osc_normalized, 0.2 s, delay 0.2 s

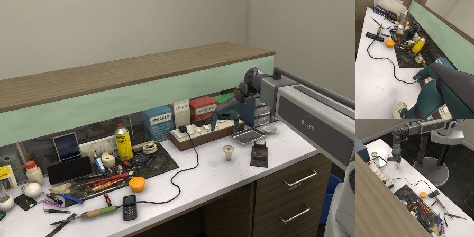R 444 -451 162, 0 8 -100, 100 1 0, 74, tips 15 5 123, 24 94 122, 6 95 123, -9 31 77, -18 32 70. Camera 278 444 653, 34 -84 -43, -94 -34 -8

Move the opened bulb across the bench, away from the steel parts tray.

[-0.019, -0.030, -0.096, 0.010, 0.000, 0.001, -0.18, 0.004, 0.038, -0.001, 0.000, -0.019, 0.003, 0.000, -0.027, 0.000, 0.001, -0.003, -0.017, 0.002, -0.004, -0.008]
